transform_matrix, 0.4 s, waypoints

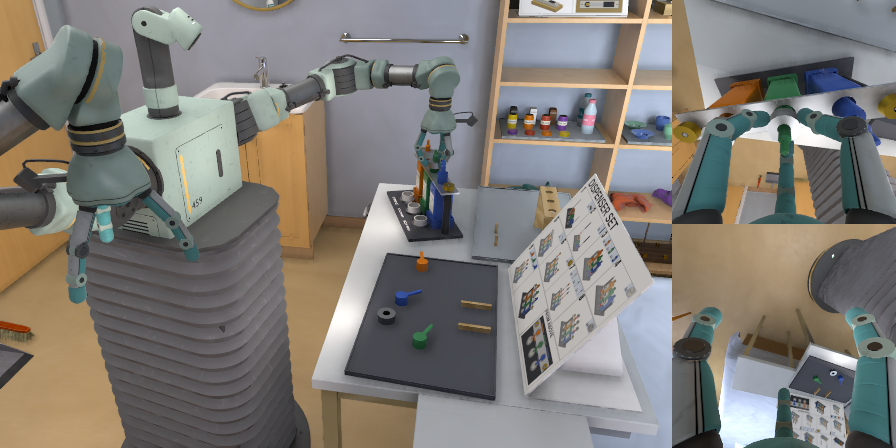R 278 -418 1175, 0 0 -100, 0 100 0, 142, tips 0 -82 147, 71 41 147, -71 41 147. L 467 559 968, -1 0 -100, 76 -65 0, 37, tips 0 26 146, 20 -16 147, -26 -10 147. Base. Camera 764 -868 1537, -35 81 -47, 93 38 -2
right matrix: -1.000 0.000 -0.003 0.278 0.000 1.000 -0.001 -0.418 0.003 -0.001 -1.000 1.175; gripper: 0.142; thumb: 0.000 -0.082 0.147; index: 0.071 0.041 0.147; middle: -0.071 0.041 0.147
left matrix: 0.645 0.764 -0.007 0.467 0.764 -0.645 -0.002 0.559 -0.006 -0.004 -1.000 0.968; gripper: 0.037; thumb: 0.000 0.026 0.146; index: 0.020 -0.016 0.147; middle: -0.026 -0.010 0.147
base: 0.000 0.000 0.000

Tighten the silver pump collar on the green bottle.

right matrix: -1.000 0.000 -0.003 0.278 0.000 1.000 -0.001 -0.417 0.003 -0.001 -1.000 1.176
left matrix: 0.651 0.759 -0.006 0.467 0.759 -0.651 -0.003 0.558 -0.006 -0.003 -1.000 0.997; gripper: 0.042; thumb: 0.000 0.028 0.147; index: 0.024 -0.016 0.147; middle: -0.027 -0.013 0.147
